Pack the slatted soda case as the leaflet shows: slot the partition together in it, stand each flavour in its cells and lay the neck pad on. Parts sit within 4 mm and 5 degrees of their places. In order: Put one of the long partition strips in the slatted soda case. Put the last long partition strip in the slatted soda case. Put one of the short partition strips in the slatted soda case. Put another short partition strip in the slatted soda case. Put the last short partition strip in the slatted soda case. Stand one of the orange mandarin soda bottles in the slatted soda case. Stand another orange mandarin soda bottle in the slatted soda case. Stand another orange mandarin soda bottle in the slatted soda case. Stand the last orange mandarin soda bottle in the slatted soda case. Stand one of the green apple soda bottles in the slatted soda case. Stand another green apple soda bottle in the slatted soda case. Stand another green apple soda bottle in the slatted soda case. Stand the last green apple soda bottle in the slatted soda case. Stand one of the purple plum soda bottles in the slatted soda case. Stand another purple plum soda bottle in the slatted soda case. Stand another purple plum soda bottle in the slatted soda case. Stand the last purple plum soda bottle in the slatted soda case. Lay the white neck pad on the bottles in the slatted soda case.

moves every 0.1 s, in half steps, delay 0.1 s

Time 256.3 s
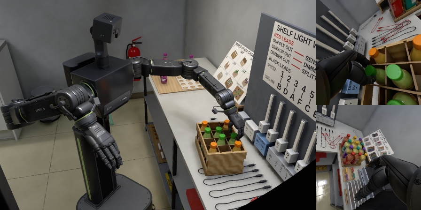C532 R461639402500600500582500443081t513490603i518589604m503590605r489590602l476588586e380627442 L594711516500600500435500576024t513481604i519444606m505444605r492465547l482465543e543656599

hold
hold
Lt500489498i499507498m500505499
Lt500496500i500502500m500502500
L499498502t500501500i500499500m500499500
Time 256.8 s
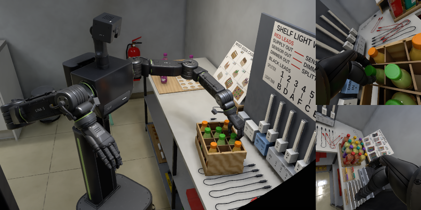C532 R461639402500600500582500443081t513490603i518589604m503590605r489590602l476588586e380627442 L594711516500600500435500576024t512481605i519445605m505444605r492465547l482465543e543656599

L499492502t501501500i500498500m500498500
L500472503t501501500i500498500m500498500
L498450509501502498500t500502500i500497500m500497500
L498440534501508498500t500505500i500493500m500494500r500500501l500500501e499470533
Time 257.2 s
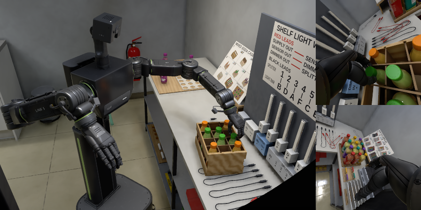C532 R461639401500600500582500443081t513490603i518589604m503590605r489590602l476588586e380627442 L594707516500600500435500576029t513483605i519442606m505442606r492465547l482465543e543655600

L496444566500514500500t500510500i500488500m500489500r500502503l500501503
L498464596500520500500t500508500i500489500m500489500r500501505
L498482611499524502500r500501503l500502504
L497494618502526501500r500500502l500500503
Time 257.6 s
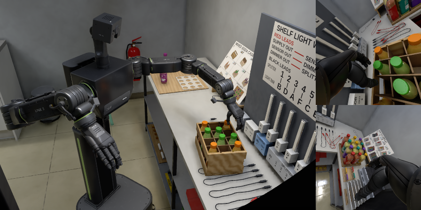C532 R461639402500600500582500443081t513490603i518589604m503590605r489590602l476588586e380627442 L594700529501600500443500582049t513492605i520430606m505430606r492466551l482466546e541652612

L497498616502526501500r500500502
L497498600502524501500l501500501
L496498579499518502500r500500502l500500501
L497498549499512502500r500500502
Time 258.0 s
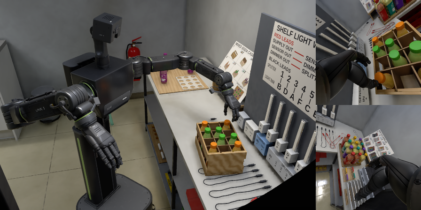C532 R461639402500600500582500443081t513490603i518589604m503590605r489590602l476588586e380627442 L593700547501600500455500589051t513493605i519429606m505429605r492466553l482467549e537653626

L497500526l500500501
Lr500500502
Lr500500501l501501501
hold
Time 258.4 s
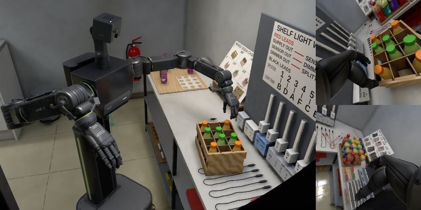C532 R461639402500600500582500443081t513490603i518589604m503590605r489590602l476588586e380627442 L593700550500600500458500591051t513493605i519429606m505429605r492466555l482467550e536653628

hold
B497503505
B493510515
B487517527
B482523538
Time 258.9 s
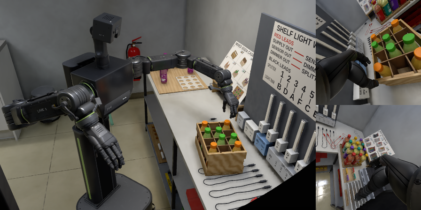C532 R465640404500600501583500445081t513490603i518589604m503590605r489590602l476588586e385627445 L593699556500600501455499589051t513493605i519429606m505429605r492466555l482467550e533653637

B476529547
B471535556
B467539564
B464543571
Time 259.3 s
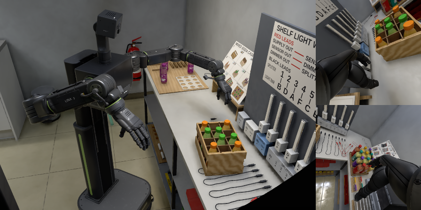C532 R486639430500600500591500458081t513490603i518589604m503590605r489590602l476588586e401627459 L591700599500600500443500582051t513493605i519429606m505429605r492466555l482467550e518653672

B461546576
B459548580
L497498503 B458548582
B457549583
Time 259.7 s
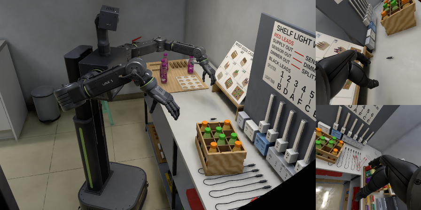C532 R511639473500600500598500479081t513490603i518589604m503590605r489590602l476588586e422627483 L575700661500600500426500567051t513493605i519429606m505429605r492466555l482467550e487653717

B458548581
B460547578
B462544574
B465541568
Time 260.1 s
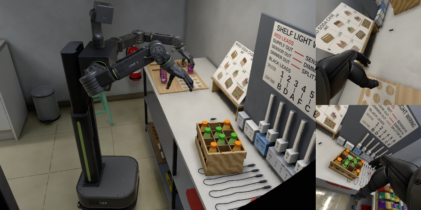C532 R525638523500600500600500502081t513490603i518589604m503590605r489590602l476588586e437627511 L544700720500600500412500548051t513493605i519429606m505429605r492466555l482467550e447653753

B469537561
B474532552
B479526543
B484520533
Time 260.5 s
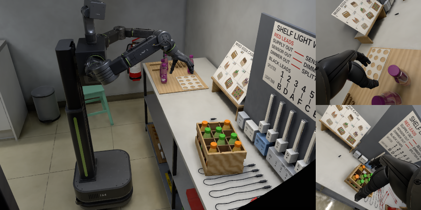C532 R528638561500600500598500519081t513490603i518589604m503590605r489590602l476588586e443627531 L513700758500600500405500532051t513493605i519429606m505429605r492466555l482467550e415653772

B489513522
B495506510
hold
hold
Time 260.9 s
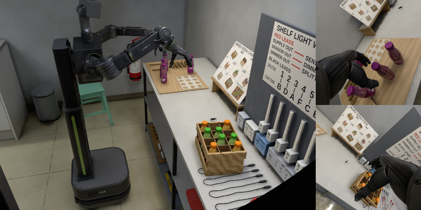C532 R527638572500600500597500524081t513490603i518589604m503590605r489590602l476588586e444627537 L502700769500600500404500527051t513493605i519429606m505429605r492466555l482467550e407653776

hold
hold
hold
L513508490t500497500i500503500m500504500
